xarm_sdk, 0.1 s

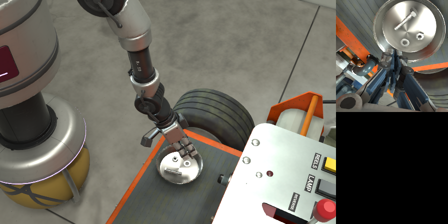R 265 468 104, 20 39 -90, -98 2 -21, 2. Camera 848 206 1051, -61 20 -77, 31 95 1
arm.set_servo_cartesian([264.7, 467.7, 104.4, -167.1, 22.6, -85.9])
arm.set_gripper_position(12)

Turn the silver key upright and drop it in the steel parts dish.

arm.set_servo_cartesian([264.7, 467.7, 102.4, -167.1, 22.7, -85.9])
arm.set_gripper_position(2)
